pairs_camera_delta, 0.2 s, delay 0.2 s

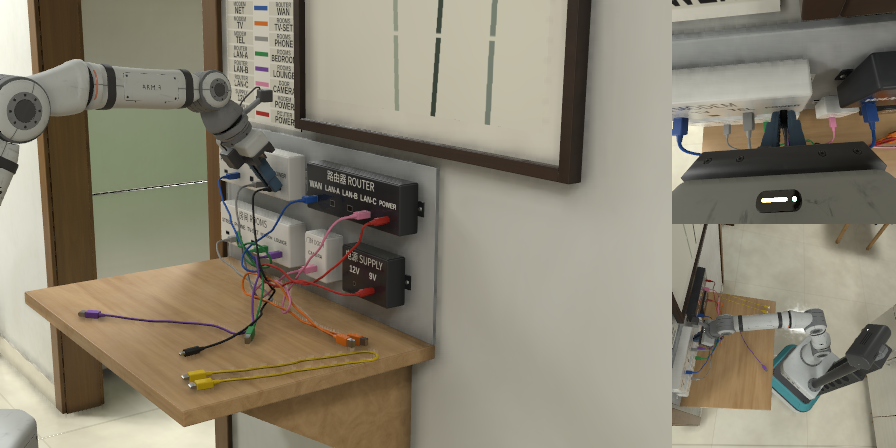R -120 -76 1845, 49 70 52, 58 18 -79, 10. Base. Camera 564, 0 -97 -23

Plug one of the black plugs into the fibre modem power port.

position x=+0 y=+0 z=+0 grip=+15 | base forward=+0 left=+0 turn_left=+0.0
